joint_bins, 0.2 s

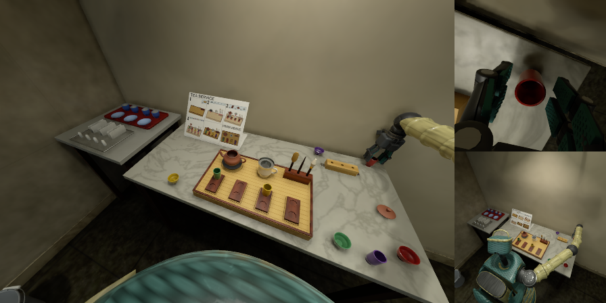R joints 95 34 63 39 -68 -79 -2, 994 -502 60, 0 0 -100, 8 -100 0, 56. Torso joints 618. Base. Camera 128 30 654, 69 28 -67, 38 -93 0

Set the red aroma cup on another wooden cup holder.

125 127 127 125 129 131 127 128 128 128 128 128
